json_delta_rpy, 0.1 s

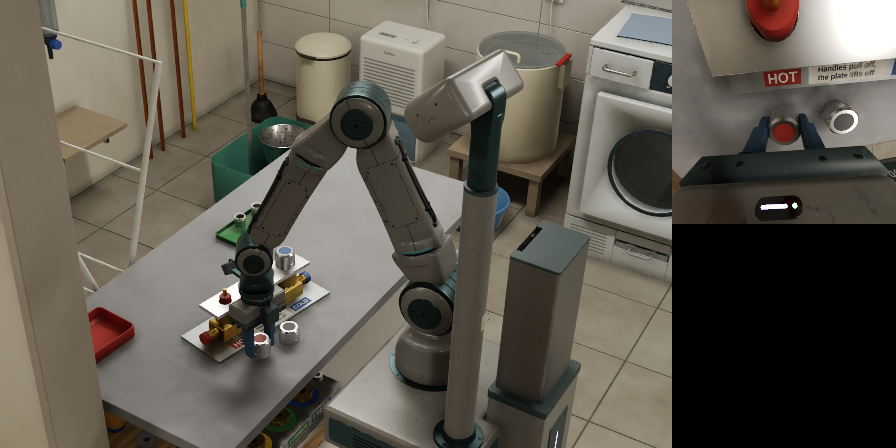R 376 135 34, -1 0 -100, -18 -98 0, 41. Base. Camera -638 1404 1387, 46 -70 -55, -84 -55 0

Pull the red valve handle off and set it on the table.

{"arm": {"position": {"x": -0.1, "y": 0.2, "z": -4.5}, "grip": 0.28}}
